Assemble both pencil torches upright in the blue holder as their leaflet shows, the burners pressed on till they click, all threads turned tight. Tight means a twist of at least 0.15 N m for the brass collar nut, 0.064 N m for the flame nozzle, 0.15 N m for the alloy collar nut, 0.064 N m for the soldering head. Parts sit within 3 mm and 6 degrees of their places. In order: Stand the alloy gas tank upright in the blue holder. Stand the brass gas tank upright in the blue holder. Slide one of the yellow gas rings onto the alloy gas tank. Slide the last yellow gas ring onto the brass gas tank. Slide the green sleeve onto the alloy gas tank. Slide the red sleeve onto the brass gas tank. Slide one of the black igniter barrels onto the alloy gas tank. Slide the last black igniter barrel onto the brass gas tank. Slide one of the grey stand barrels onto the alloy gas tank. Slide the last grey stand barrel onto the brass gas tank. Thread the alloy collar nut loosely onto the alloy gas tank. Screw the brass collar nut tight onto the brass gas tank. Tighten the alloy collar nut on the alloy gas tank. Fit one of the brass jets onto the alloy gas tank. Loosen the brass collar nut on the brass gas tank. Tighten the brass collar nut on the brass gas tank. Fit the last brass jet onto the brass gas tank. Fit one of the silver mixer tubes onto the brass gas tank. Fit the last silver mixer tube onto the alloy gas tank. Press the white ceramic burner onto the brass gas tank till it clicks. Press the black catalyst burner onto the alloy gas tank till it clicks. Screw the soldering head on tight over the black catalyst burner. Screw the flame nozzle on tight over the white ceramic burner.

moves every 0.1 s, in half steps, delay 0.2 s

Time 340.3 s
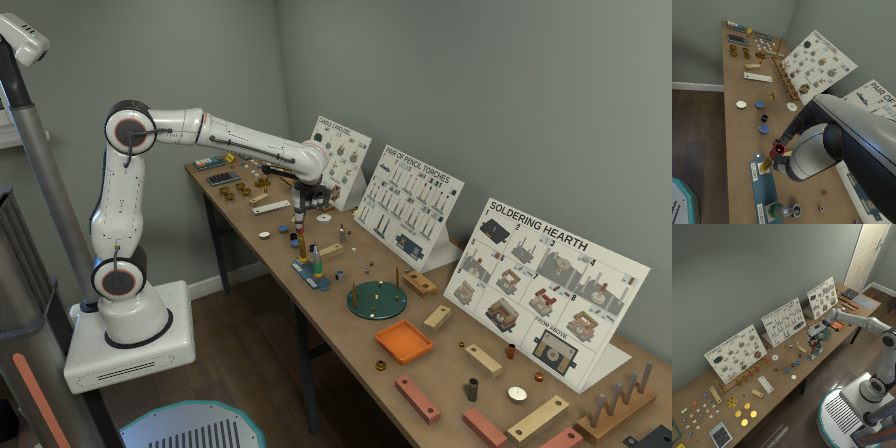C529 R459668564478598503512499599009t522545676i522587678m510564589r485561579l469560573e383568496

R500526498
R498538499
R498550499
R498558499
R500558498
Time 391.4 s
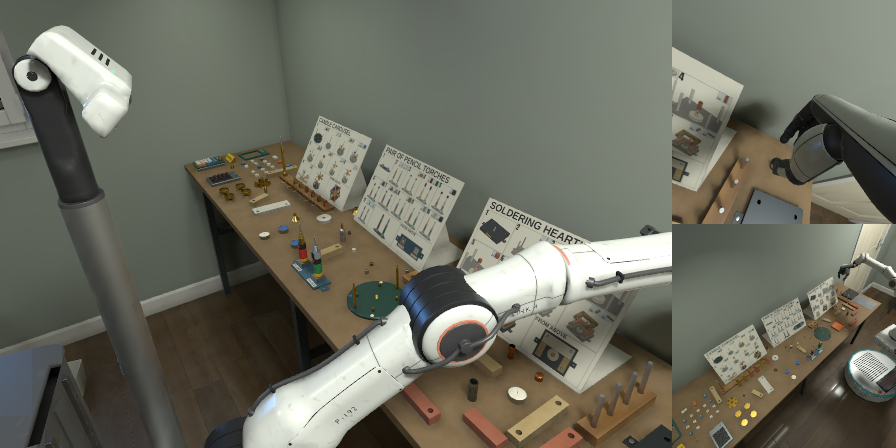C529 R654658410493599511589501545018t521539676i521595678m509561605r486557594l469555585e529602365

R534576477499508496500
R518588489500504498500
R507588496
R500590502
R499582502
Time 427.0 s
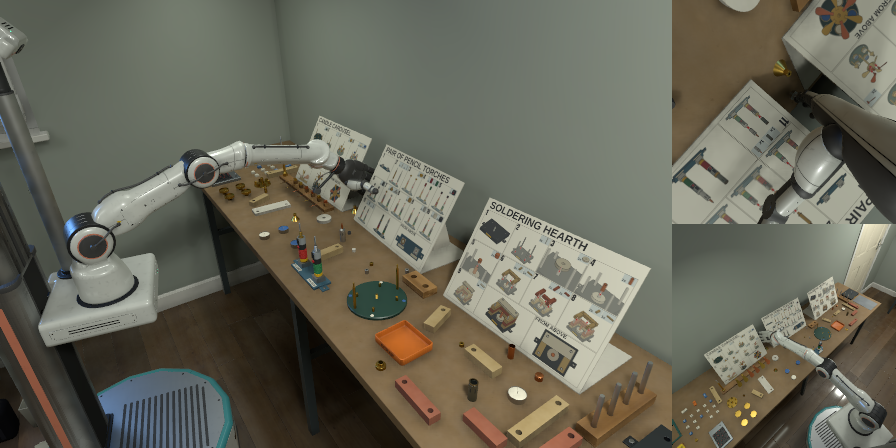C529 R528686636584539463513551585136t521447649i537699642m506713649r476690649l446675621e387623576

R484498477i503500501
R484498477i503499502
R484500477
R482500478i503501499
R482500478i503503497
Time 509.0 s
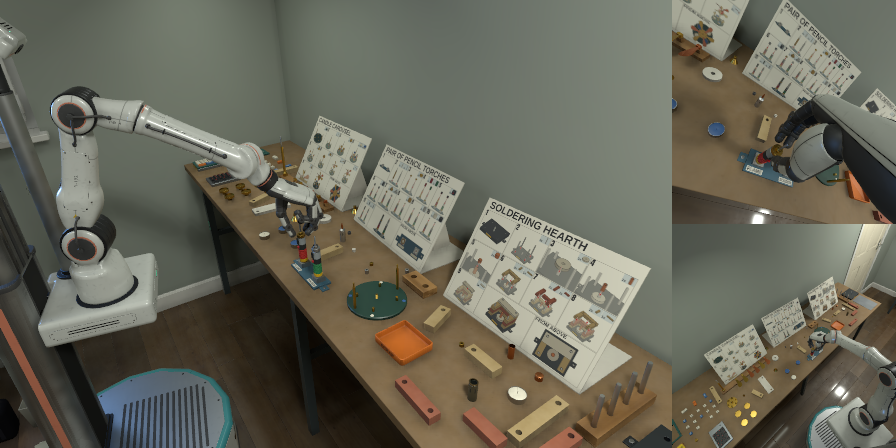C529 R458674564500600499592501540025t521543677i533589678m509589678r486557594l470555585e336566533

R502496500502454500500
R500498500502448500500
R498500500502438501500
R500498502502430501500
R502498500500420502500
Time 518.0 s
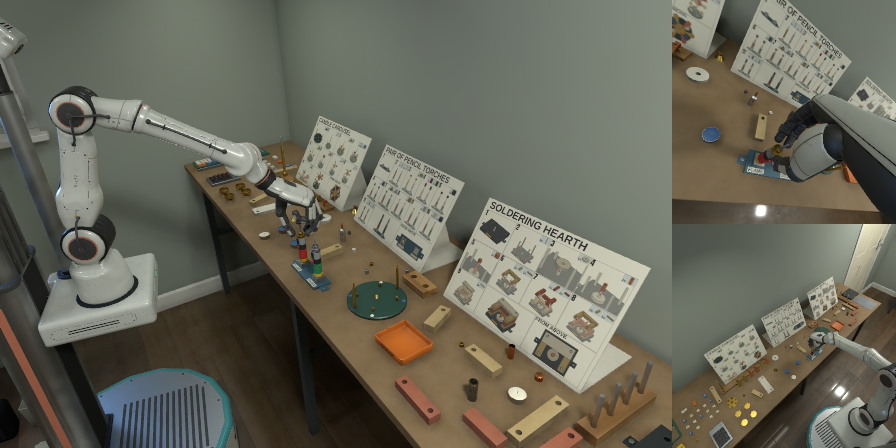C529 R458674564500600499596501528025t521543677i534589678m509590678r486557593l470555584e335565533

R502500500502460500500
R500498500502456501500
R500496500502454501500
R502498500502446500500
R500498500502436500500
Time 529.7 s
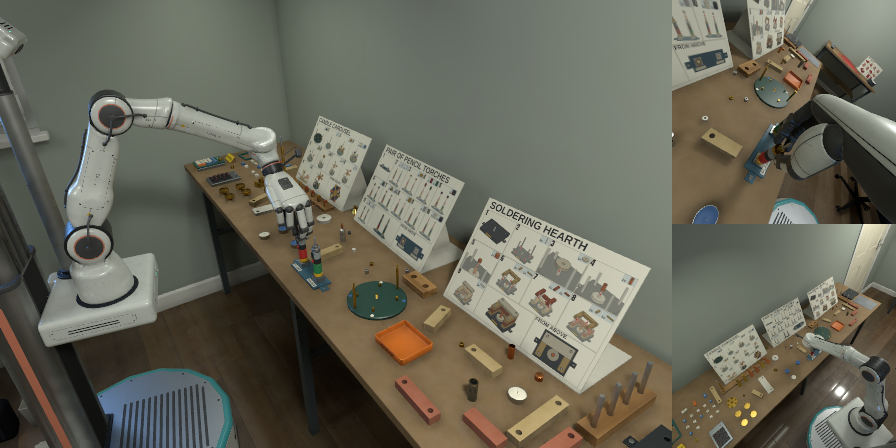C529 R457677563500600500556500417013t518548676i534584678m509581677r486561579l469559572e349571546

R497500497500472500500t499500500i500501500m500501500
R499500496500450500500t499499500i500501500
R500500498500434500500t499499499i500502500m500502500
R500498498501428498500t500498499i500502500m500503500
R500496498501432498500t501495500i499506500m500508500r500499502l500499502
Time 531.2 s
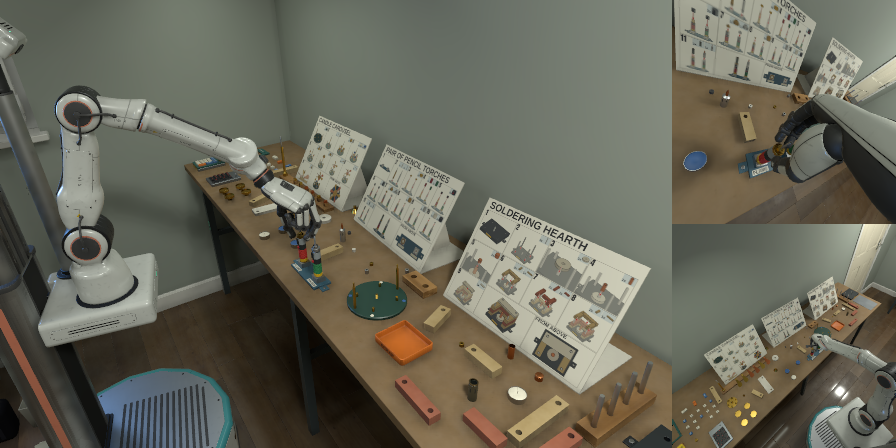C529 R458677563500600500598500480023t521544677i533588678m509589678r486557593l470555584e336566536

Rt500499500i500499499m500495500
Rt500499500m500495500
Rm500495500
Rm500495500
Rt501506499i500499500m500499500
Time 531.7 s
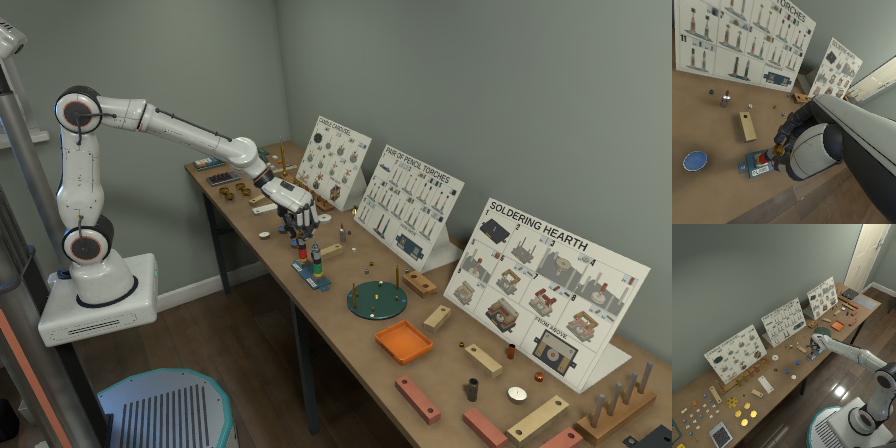C529 R458677563500600500598500480018t521544677i534586678m509581678r486557594l470555584e336566536

Rt501513497i499495499m500497498r499501496l500501497
R498498500500502500500r500500496l501500496
R498498500500514500500t501512496i499493498m500495497r500500496l501501496
R498498499502530500500t501514496i499492497m500494497r500500496l501501496
R498498499502550501500t502515495i498491497r500500496
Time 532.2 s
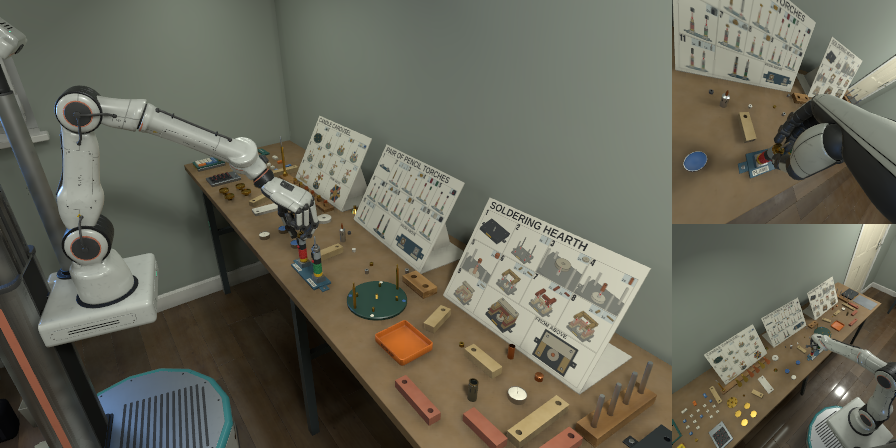C529 R458677563500600499598500478015t521547677i534586678m509580678r486557590l470556581e336566536

R498498499500566502500t502517495i498490497m499493497r500500496l500501497
R498498500498572500500t504520494i498490497m499492496r500501496l500501497
R498498500498568500500t505520494i498488496r499501496l500501497
R498500500499552502500t507519494r499501496l500501497
R498500500500534502500i497487496r499501497l500501497
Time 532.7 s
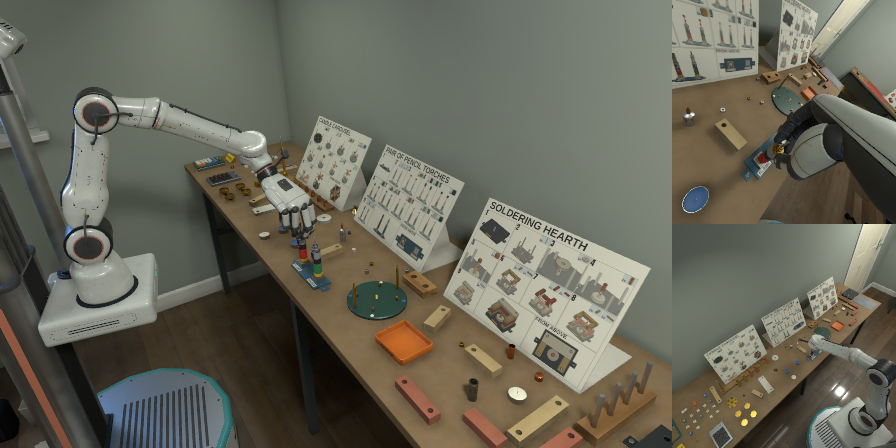C529 R457677563501600501568500427010t517550675i535586678m508577676r486558584l470558576e345569543

R498500500500518502500
Rt509518494r500502498l500501498
hold
hold
R500498498500486500500t505509498i498493498m500498499
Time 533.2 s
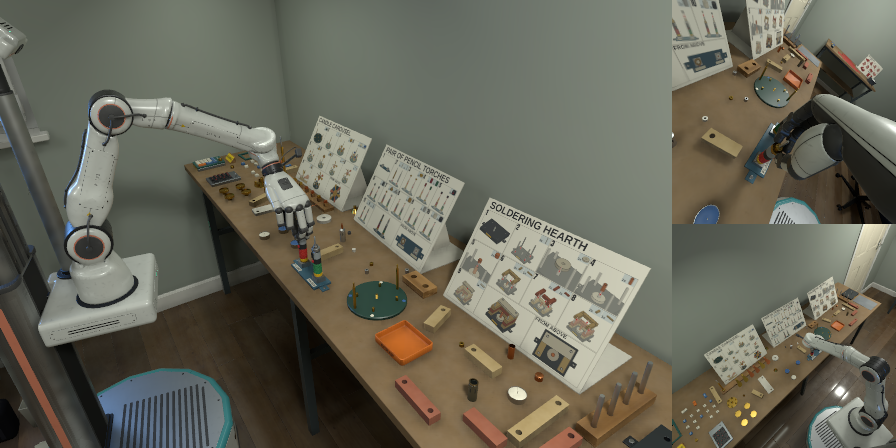C529 R457677563500600500556500417010t517551675i534586678m508577676r486559580l469559572e349571546

R500498498500468500500t500499500i500499500m500499500r500499501l500500501
R500498498500448500500i500501500m500501500
R500498498500434500500t500498500i500501500m500503500
R498498499501428498500t500498500i500502500m500504501
R498496499501432498500t500498500i500502500m500504501
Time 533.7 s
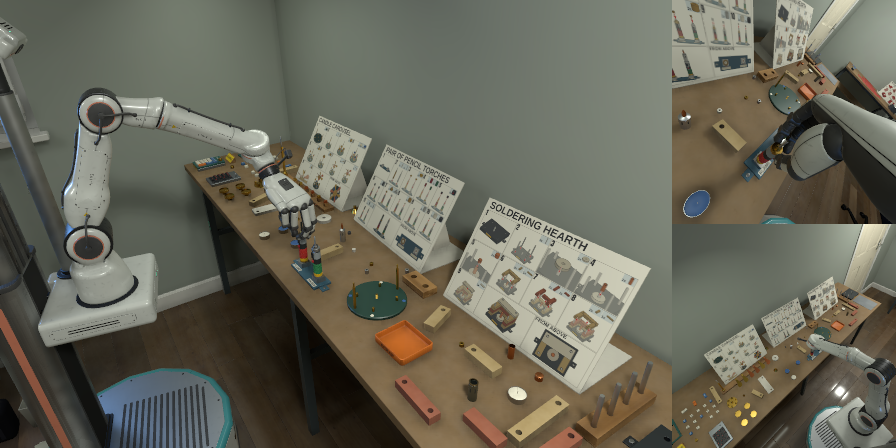C529 R458677563499600500577500437013t517549676i534587679m508577676r486559581l468559573e345569543

R500496498501450498500t502494500i500505499m500510501r500499503l500499502
R501496498501468498500t503495501i499503500m500510501r499501506l502496505
R500498498501484498500t503496501i499501500r500499508l501498504
Rt502499501m501503501r500499504l501498507
R498496499502500500500t502500500r500500503
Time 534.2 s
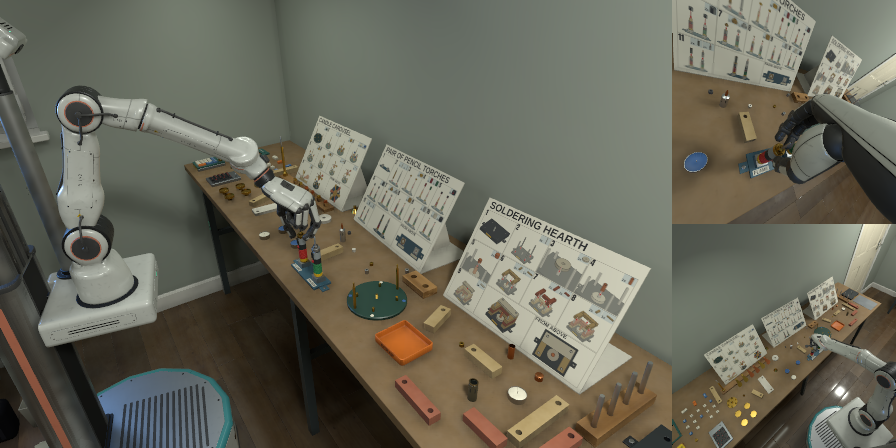C529 R458677563500600499598500480027t519542676i534592678m508589677r486559585l469557576e337566537

Rm500501500r500500503l501499506
Rm500501500l501500503
Rt500503500i500496500m500497500r500499504l501500502
Rt500504500i500494500m500496500
Rt500504500i500494500m500495500
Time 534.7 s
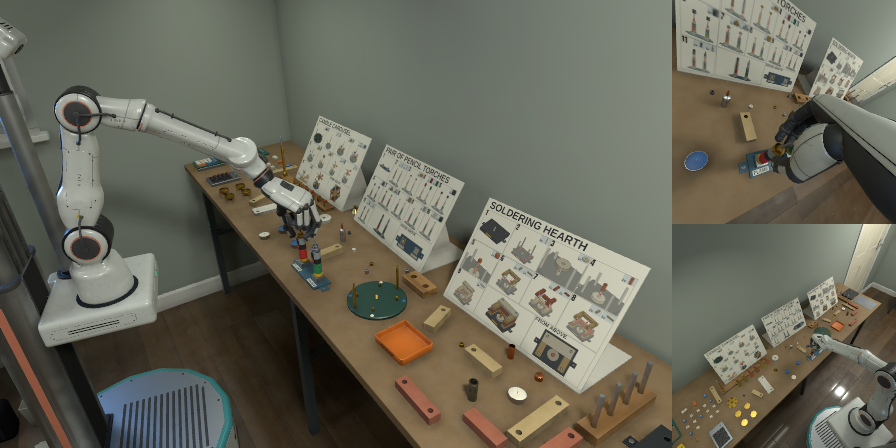C529 R458677563500600500598500480027t521543676i533590678m509591678r486558592l470556584e336566536

Rt500504500i500494500m500495500
Rt500499500i500499499m500495500
Rm500495500
Ri500500499m500495500
Rt501506499i500497500m500499500
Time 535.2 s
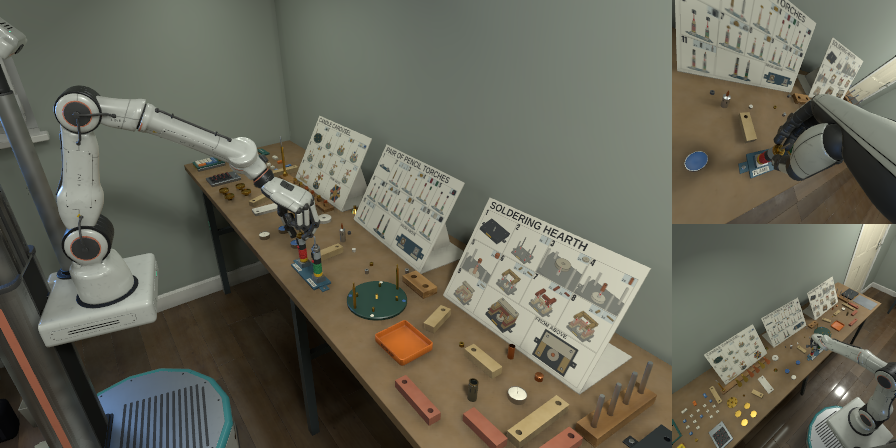C529 R458677563500600500598500480019t521544677i534586678m509583678r486557593l470556584e336566536

Rt501513497i499494499m500497498r500501497l500500497
Rm500498498r500500496l501500496
R500500498500502500500t501512497i499493498m500496498r500500496l501501496
R498500499500514500500t501513496i498491497m499495497r500500496l501501496
R498500499500530500500t502514496r500500496l501501496
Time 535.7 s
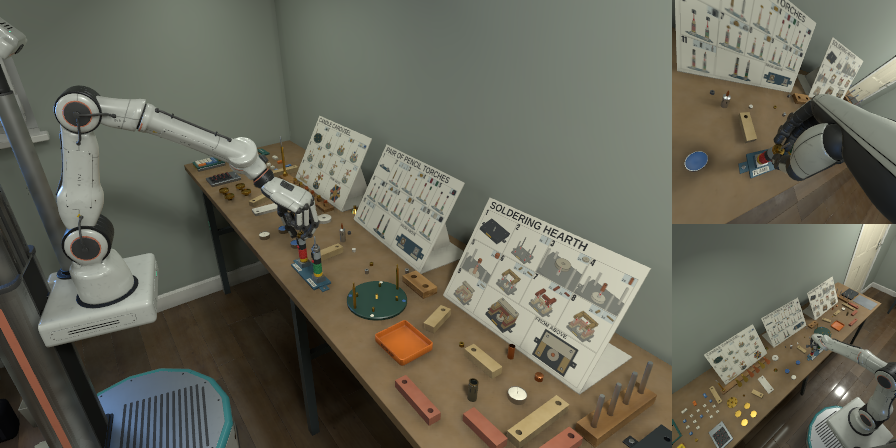C529 R458677563500600500598500480015t521547676i534585678m509582678r486557590l470556581e336566536

R498500499500550500500t502515496i498490497m499494497r500501496
R498500499500566502500t503517495i498489496m500494497r500501496l500501497
R498500499499572502500t505519494i498488496m500493497r500501496l500501497
R498500499498568500500t506520494i497487496m500493497r499501496l500501497
R498500500498550500500t507520494i497486496r499501497l500501497
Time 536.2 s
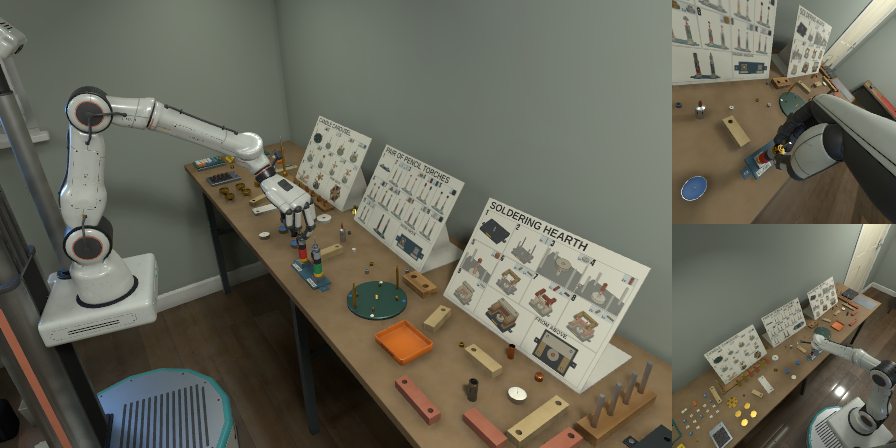C529 R457677563500600501576501436012t518549676i534585678m508578675r486558584l470558575e343568542

R498502500499534502500t509520494i497485495m500496499r499502498
R498502499499518502500
hold
Rt510519494i496483494m500499500r500502499l500501500
hold
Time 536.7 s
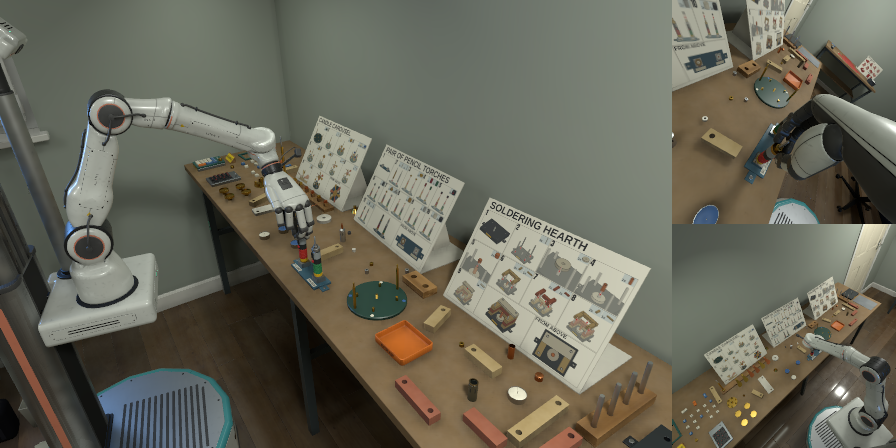C529 R457677563501600500556500417008t517551675i535586679m508575675r486560580l469559573e349571546

Rt508514496i497487496m500501501r500501499
R500500498t503505499i499495499m500501500r500499500l500499500
R500498498t500499500i500501500
Rt500499500
R498496499t500498500i500502500m500502500l501500500
R498476499t500498500i500502500m500503500
R498452499t501494500i500505499m500509501r500499502l501499502
R500426498t503491501i499506499m500514502r500496504
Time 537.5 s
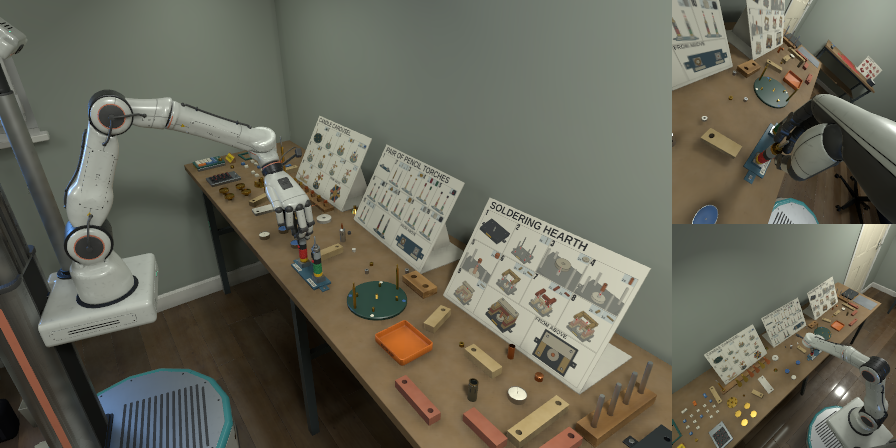C529 R457675563500600500556500417014t516548676i535589679m508577675r486560580l469559572e348571545

R498416499t504493501m500513502r500498508l501498507
R494426501500496500500i499502500m501509502r500499506l501499505
R491450504500490500500t502499500r500500504
R481474513500480500500r500500503l501498504
R468490522500466500500i500499500r500500503l501498504
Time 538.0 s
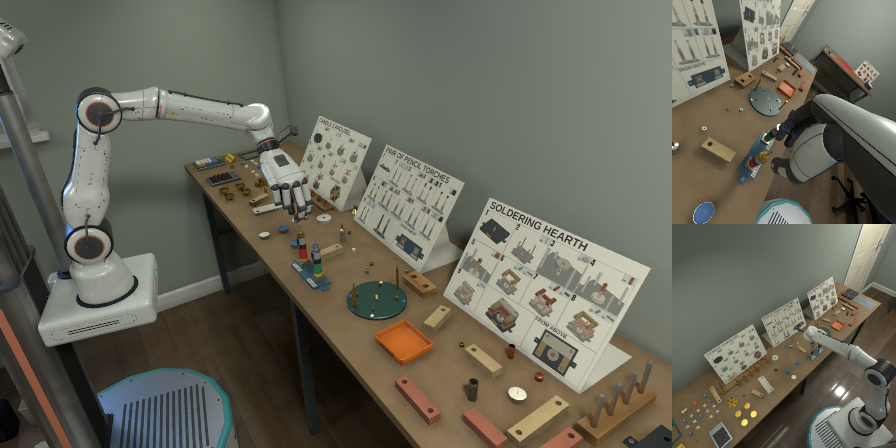C529 R457657564500600500559500419033t520540676i534594678m509593678r486557588l469557579e342568543

R455498534500452500500r500500503
R444498542500440500500r500500503l500500502
R437498546500432500500r500500503l500501502
R438498548502430500500
R440500548502430500500
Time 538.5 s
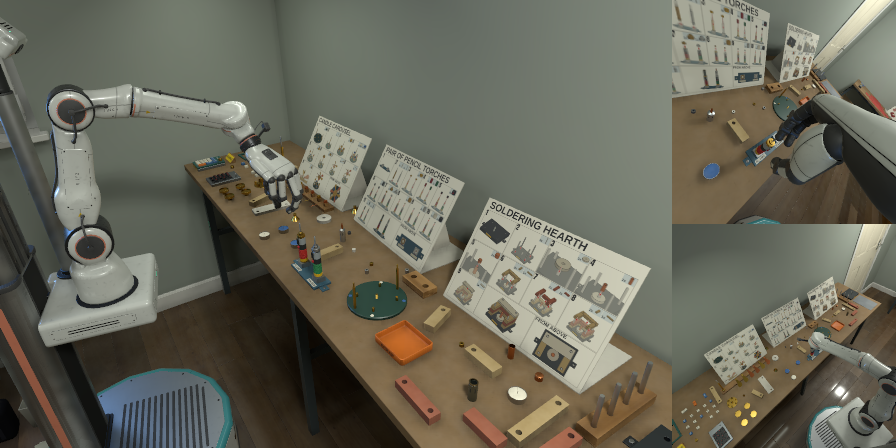C529 R446656572500600499586500449032t521540676i534593678m509593678r486557592l470555583e330565537

R441500545502434500500
R446498540504442501500
R453498536504446501500
R460498530502452501500
R462500528502458501500
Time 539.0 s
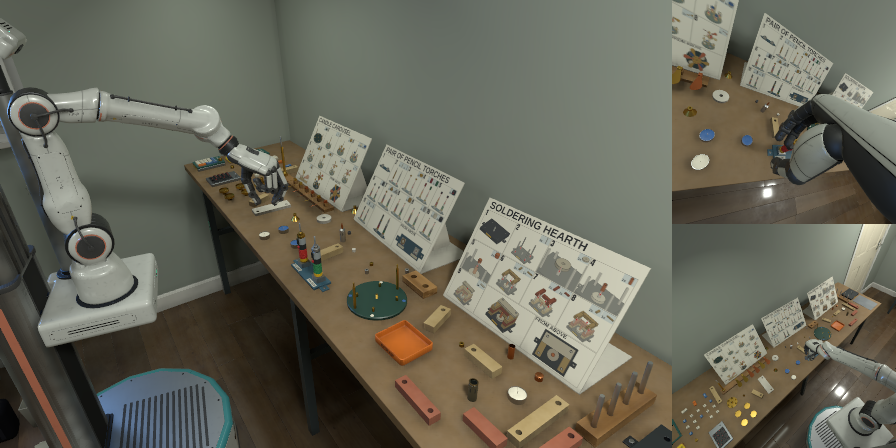C529 R430656586500600499599500514032t521540676i534593678m509593678r486557594l470556584e311563527

R465500527504462501500
R467500527502462501500
R469498524502462501500
R469500524502464501500
R467500525502464501500
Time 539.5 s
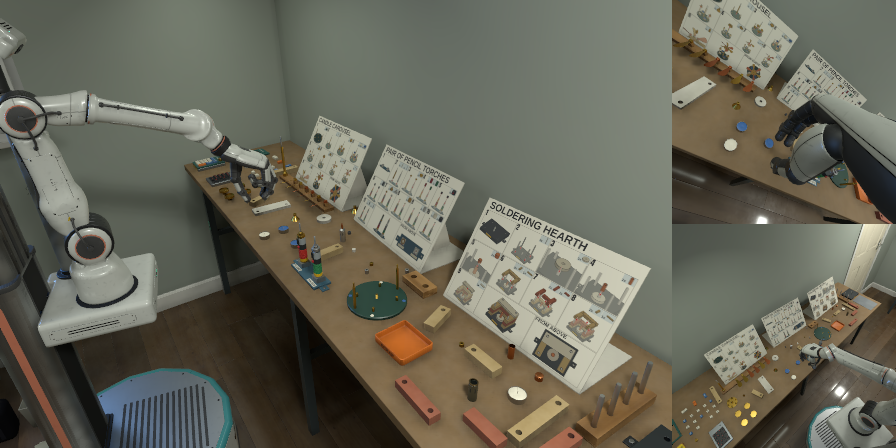C529 R420656594501600499587500550032t521540676i534593678m509593678r486557594l470556584e306564524

R467500525502464501500
R467500527502462501500
R465500527503460503500
R464500529503458503500
R460500530502454501500
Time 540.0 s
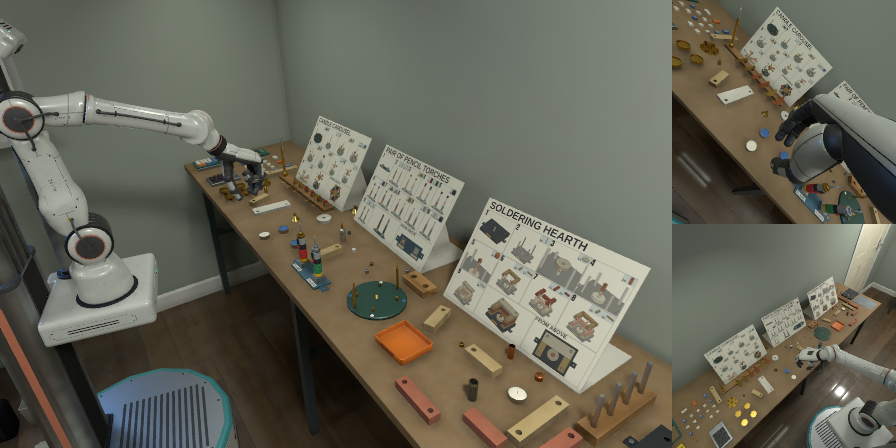C529 R411656601501600499564500577032t521540676i534593678m509593678r486557594l470556584e306564524

R457502533500450502500
R455502536501448504500
R450500541501442504500
R445500544501438504500
R442500547503434503500
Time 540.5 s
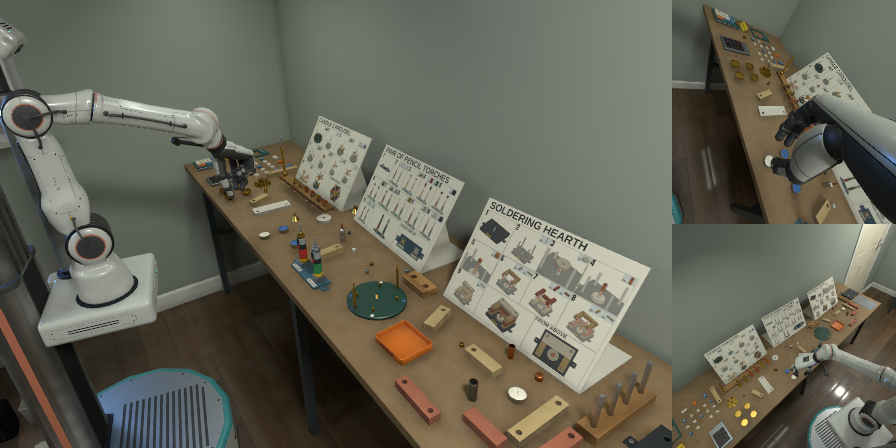C529 R399657611501600499520501598032t521540676i534593678m509593678r486557594l470556584e311563527

R438502550501430504500
R438502550501428504500
R438502550501428504500
R438500550501428504500
R438500550499428504500
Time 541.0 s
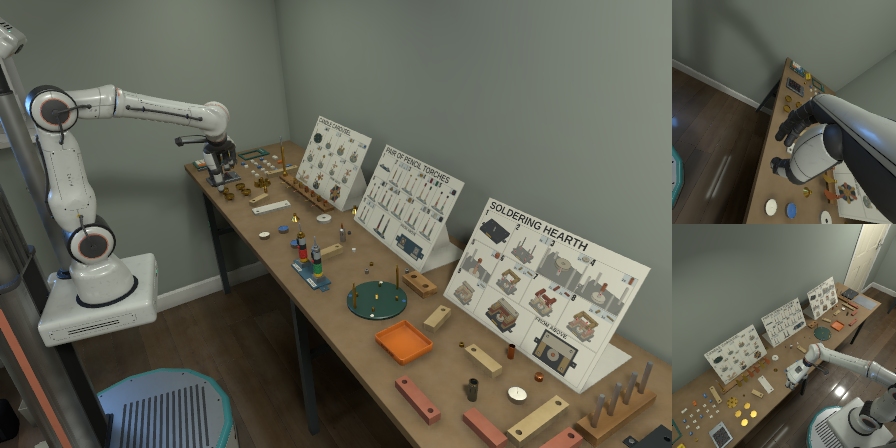C529 R382657625502600500455501589032t521540676i534593678m509593678r486557594l470556584e323564535

R438502550499430502500
R436502551499430502500
R438500548499430504500
R440500548499430504500
R445502544499438502500
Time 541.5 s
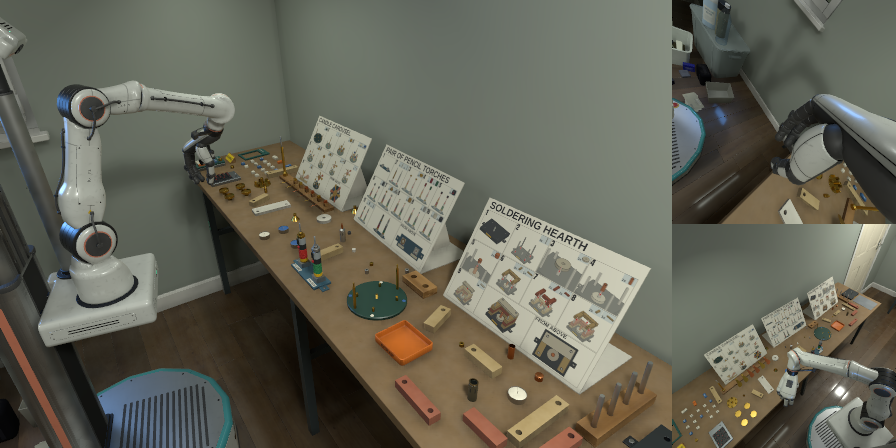C529 R366657639502600500409501541032t521540676i534593678m509593678r486557594l470556584e334568552

R452502539499448502500
R463500527499460502500
R475500516499474502500
R489500507500488502500
R496500501
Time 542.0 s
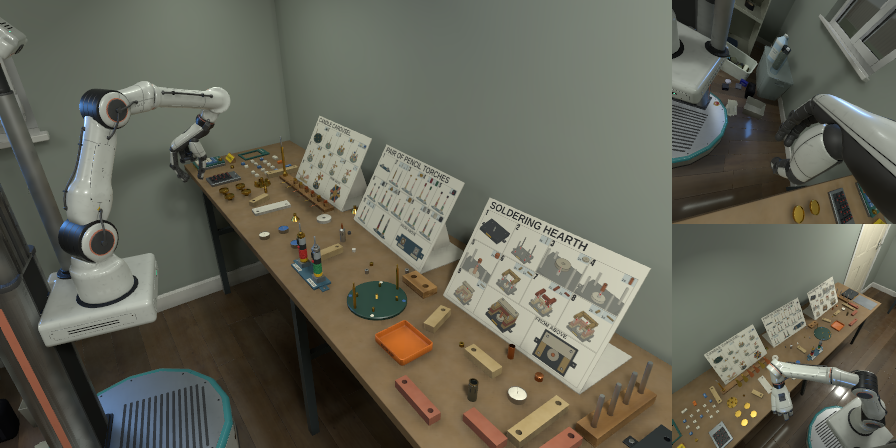C529 R355658648501600500400501498032t521540676i534593678m509593678r486557594l470556584e337573565

hold
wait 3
R501498496
hold
hold
hold
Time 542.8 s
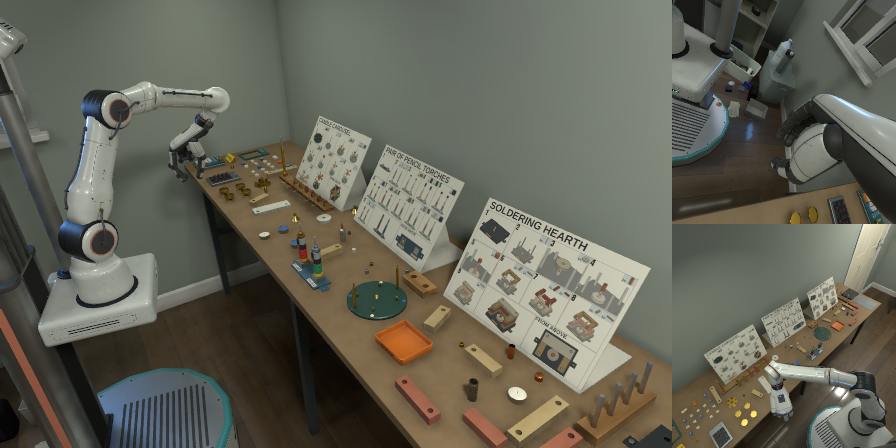C529 R354658649500600500400500495032t521540676i534593678m509593678r486557594l470556584e337574567

B501499500
B503494500
B506487500
B509481500
B512475500
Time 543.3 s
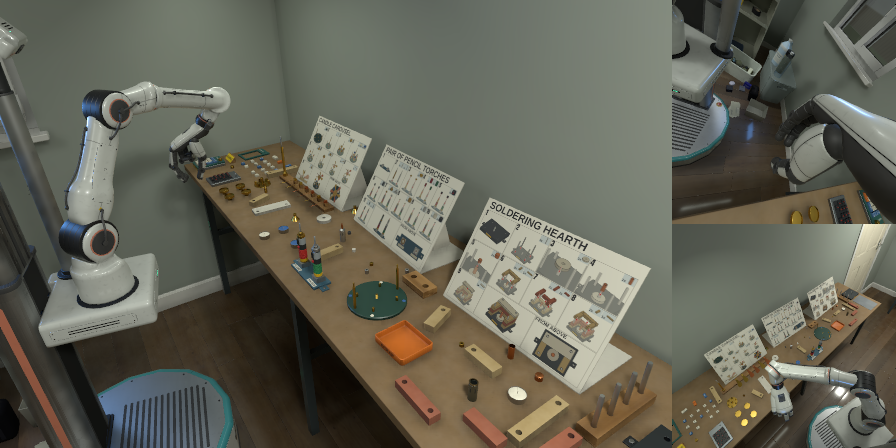C529 R356658647500600500400500495032t521540676i534593678m509593678r486557594l470556584e339574564

B514468500
B517463500
B520457500
B522453500
B524448500
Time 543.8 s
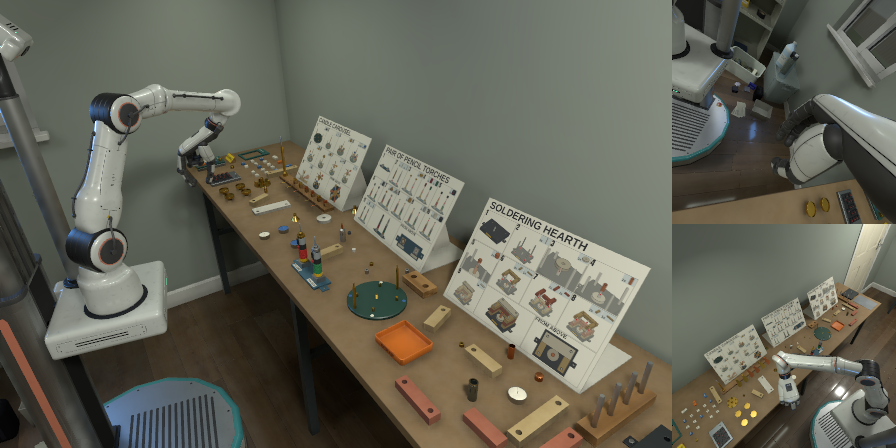C529 R368658634500600500400500495032t521540676i534593678m509593678r486557594l470556584e349574553

B525445500
B527442500
B528439500
B529437500
B530436500
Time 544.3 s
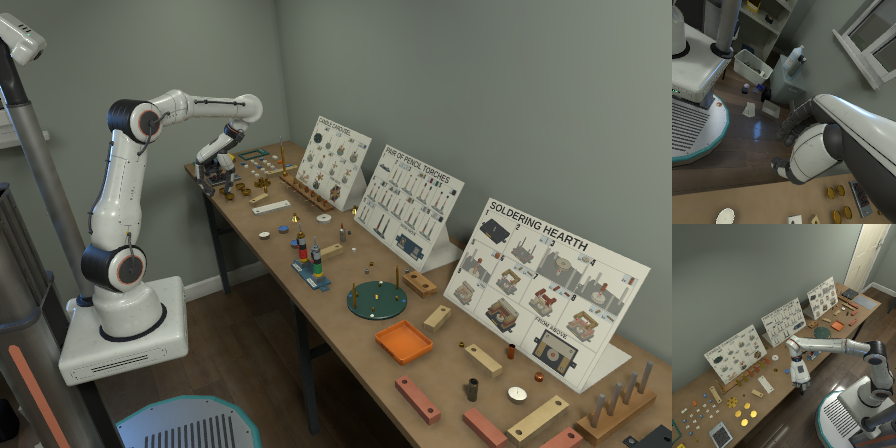C529 R393658607500600500400500495032t521540676i534593678m509593678r486557594l470556584e376574524

B531435500
B531434500
B529436500
B528439500
B528440500
